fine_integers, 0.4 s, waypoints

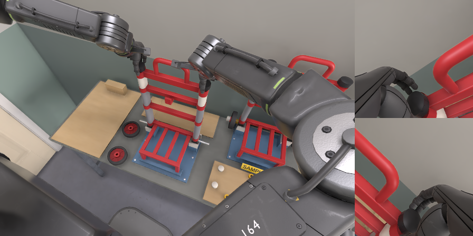R 582 -99 454, 0 0 -100, 99 14 0, 43, tips 13 11 104, 20 66 105, 5 67 105, -8 34 55, -18 33 50. L 556 132 454, 1 0 -100, -94 -34 -1, 52, tips 13 -7 105, 20 -71 105, 5 -71 105, -8 -33 56, -18 -33 50. Base. Camera 162 -223 890, 50 27 -83, 47 -88 0
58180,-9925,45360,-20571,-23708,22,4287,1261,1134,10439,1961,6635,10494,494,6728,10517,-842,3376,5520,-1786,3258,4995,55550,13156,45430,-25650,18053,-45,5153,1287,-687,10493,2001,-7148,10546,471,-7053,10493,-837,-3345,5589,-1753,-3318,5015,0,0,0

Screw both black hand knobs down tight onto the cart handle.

58268,-10111,45392,-21209,-23210,120,2926,1266,1855,10439,1960,5961,10495,492,5952,10515,-848,3377,5536,-1722,3266,4954,55567,13155,45401,-25654,18055,-53,5168,1272,-698,10495,2005,-7133,10547,487,-7005,10452,-842,-3334,5582,-1729,-3327,5022,9,3,-2
